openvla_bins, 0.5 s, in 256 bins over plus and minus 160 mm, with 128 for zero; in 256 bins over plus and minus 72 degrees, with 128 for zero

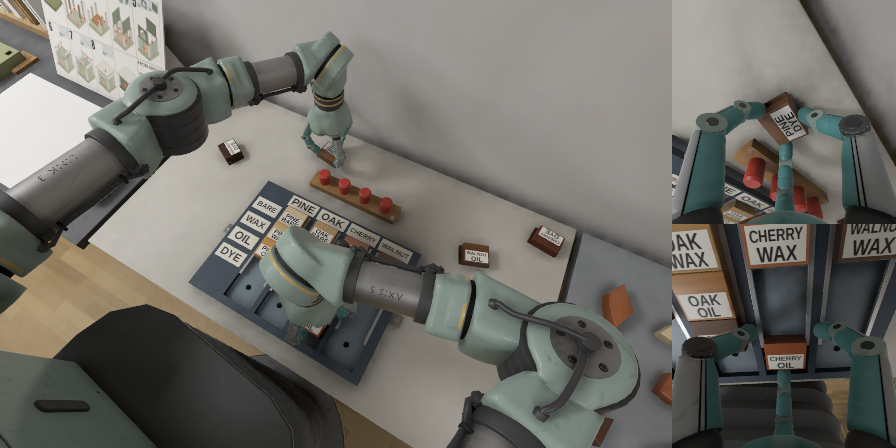R -37 159 614, 2 47 88, 45 78 -43, 70, tips 0 -42 147, 40 23 147, -35 21 146. L -11 -172 806, 1 47 88, 64 -68 35, 47, tips 0 26 145, 30 -15 146, -31 -15 146. Base. Camera 655, -2 -47 -88

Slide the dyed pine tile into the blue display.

152 92 147 128 126 125 120 128 128 128 127 128 128 127 128 128 128 128 128 128 128 128 57 128 128 128 128 127 128 128 128 128 128 128 128
